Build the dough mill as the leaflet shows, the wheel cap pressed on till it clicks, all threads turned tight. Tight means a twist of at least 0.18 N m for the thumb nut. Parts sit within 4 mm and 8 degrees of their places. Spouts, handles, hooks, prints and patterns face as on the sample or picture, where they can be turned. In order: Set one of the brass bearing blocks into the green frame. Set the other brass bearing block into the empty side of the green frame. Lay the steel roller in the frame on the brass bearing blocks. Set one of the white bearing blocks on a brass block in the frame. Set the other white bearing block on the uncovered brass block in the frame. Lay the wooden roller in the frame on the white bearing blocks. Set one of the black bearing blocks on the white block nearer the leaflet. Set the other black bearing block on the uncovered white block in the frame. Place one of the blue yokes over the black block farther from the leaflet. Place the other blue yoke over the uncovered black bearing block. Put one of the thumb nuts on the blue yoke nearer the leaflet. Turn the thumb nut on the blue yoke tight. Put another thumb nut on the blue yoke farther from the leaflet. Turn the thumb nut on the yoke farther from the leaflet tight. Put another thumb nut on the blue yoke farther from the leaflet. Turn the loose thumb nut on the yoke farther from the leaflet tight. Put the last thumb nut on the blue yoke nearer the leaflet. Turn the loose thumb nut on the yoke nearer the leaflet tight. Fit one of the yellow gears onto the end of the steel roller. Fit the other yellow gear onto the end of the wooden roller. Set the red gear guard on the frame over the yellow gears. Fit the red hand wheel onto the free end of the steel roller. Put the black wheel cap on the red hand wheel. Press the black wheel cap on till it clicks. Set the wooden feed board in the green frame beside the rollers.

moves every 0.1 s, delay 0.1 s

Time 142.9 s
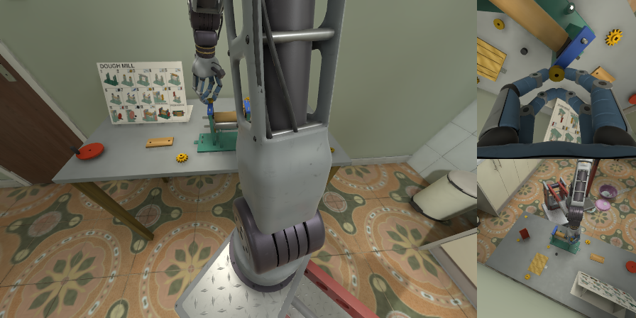C547 R472571399489599513422500437018t518484645i518518646m482504645r482495644e507472310 E449547

R506499502500555500500t500530483i500456472r500541468
R507499500500556500500
R507499499500556500500
R507499498500557500500
R506499496500558500500
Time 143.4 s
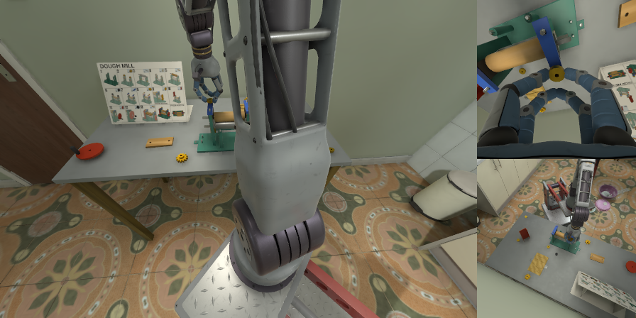C547 R476571400505598517404500528018t518484645i518518646m482504645r482495645e505472309 E449547

R505500495500561500500
R505499494500562500500
R503499493499563500500
R502500492500564500500
R500500492500564500500
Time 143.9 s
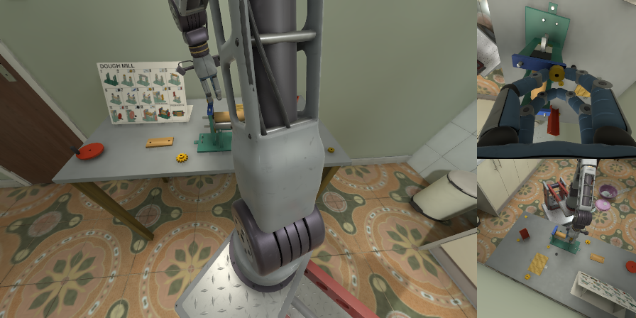C547 R479571397517598503478500598018t518484645i518518646m482504645r482495645e502474314 E449547

R498499492500564500500
R496499493500563500500
R495500494500563500500
R494500495500563501500
R493499497500563501500
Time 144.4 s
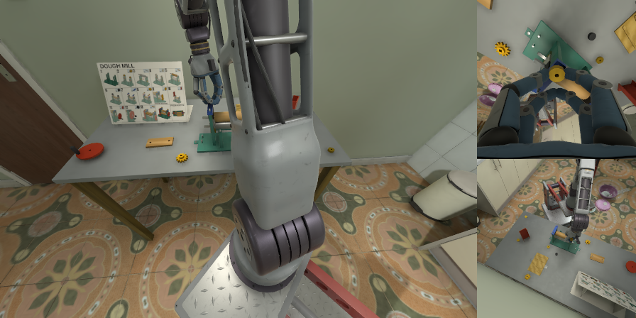C547 R477571393511598486578500563018t518484645i518518646m482504645r482495645e501476319 E449547

R492499498500563500500
R492499500500564500500
R492499502500564500500
R493499503500563500500
R494499505500563500500
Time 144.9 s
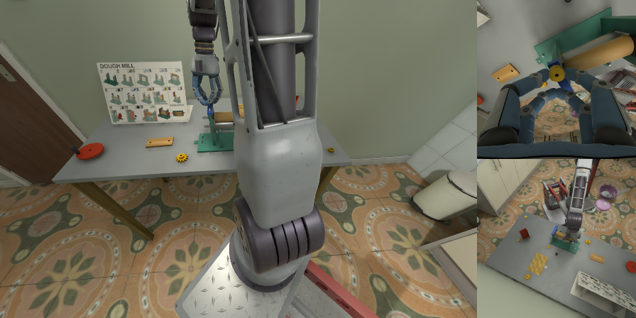C547 R472571392493598484591500458018t518484645i518518646m482504645r482495645e504476319 E449547

R495499506501563500500
R497499505501548500500
R499499503500524500500
hold
R500499500
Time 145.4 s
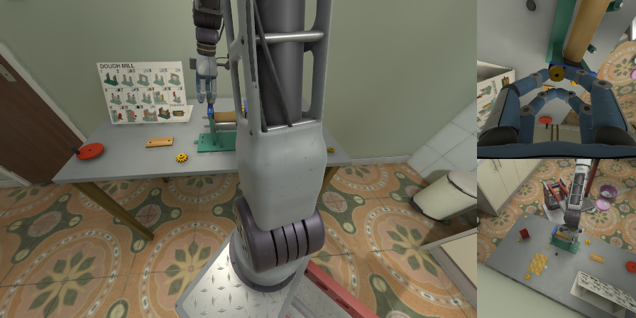C547 R470571395484598493537500407018t518484645i518518646m482504645r482495645e506474316 E449547

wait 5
Rt500508496i499478490
Rt500486500i500510500
Rt500482499i500509499
Rt500482498i500510499
Rt500498500i500506500
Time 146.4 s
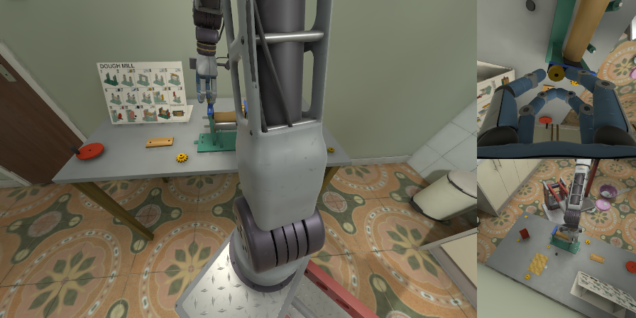C547 R470571395484598493537500407034t518472645i518523645m482504645r482495645e506474316 E449547

Rt500508502i500500501
Ri500497502
Rt500506501
hold
hold
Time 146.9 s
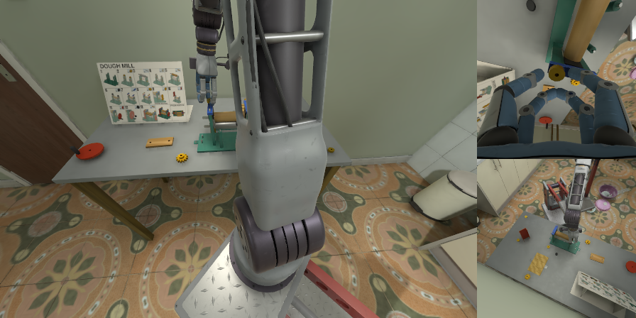C547 R470571395484598493537500407035t518474646i518526646m482504645r482495645e506474316 E449547

hold
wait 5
R501500497500477500500
R503500495500454500500
R504501495500442500500
R506501495500441500500
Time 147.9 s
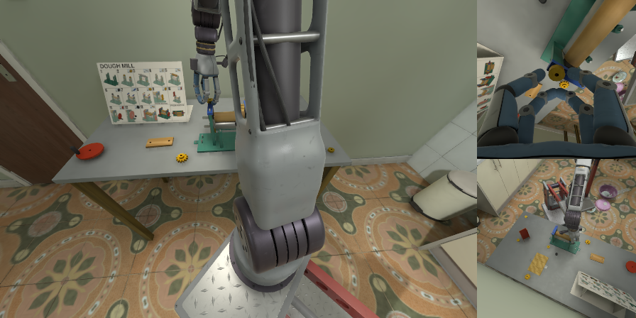C547 R471571393488598488570500429033t518476646i518525647m482504645r482495645e505475317 E449547

R507500496500441500500
R508500498500441500500
R507500500500441500500
R507500501500441500500
R507500502500441500500
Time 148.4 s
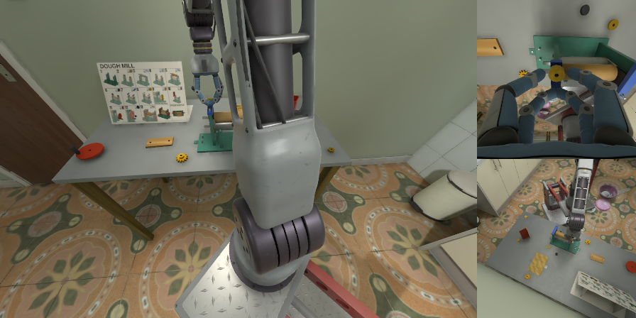C547 R475571392504598483597500524033t518476646i518525647m482504645r482495645e503476320 E449547

R506500504500441500500
R505500505500441500500
R504500506500441500500
R503500507500441500500
R501500507500441500500
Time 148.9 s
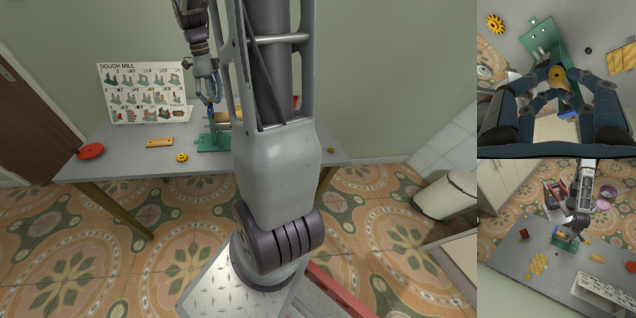C547 R478571395516599495529500596033t518476646i518525647m482504645r482495645e501475318 E449547

R500499507500441500500
R499499507500441500500
R497500507500441500500
R496500506501441500500
R494500505500442500500
